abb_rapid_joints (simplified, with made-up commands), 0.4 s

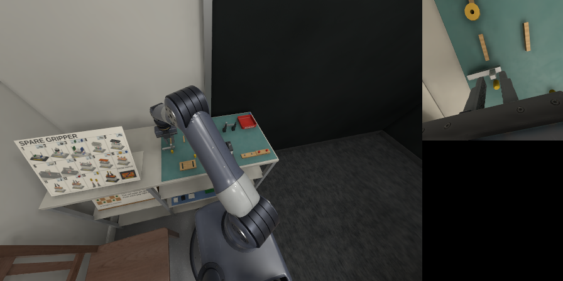R joints -27 57 62 1 60 24, 568 266 71, 0 0 -100, 5 -100 0, 26. Torso joints 514. Base. Head -13 52. Camera 15 152 732, 60 -15 -79, -23 -97 1
MoveAbsJ [-26.7,57.4,62.4,0.5,59.9,23.6], v10, fine, tool0;
g_MoveTo 25.8;
Set_torso [513.6];
Set_base [0.0,0.0,0.0];
Set_head [-13.2,51.9];

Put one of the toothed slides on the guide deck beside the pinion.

MoveAbsJ [-26.7,59.6,62.7,0.5,57.5,23.7], v60, fine, tool0;
Set_base [0.1,0.2,0.0];
